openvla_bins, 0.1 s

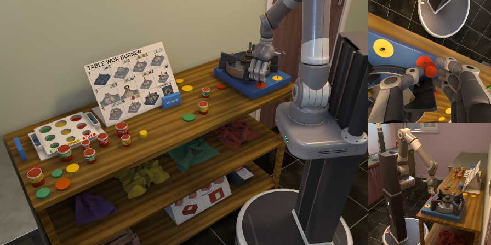R 385 -234 1775, -2 84 53, -58 42 -69, 31, tips 0 -26 175, 30 21 177, 0 28 178, -30 20 177. Base. Camera 1010, -4 -80 -60

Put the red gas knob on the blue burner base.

131 129 130 128 128 128 26 128 128 128 128 128 128 128 128 128 128 128 128 128 128 128
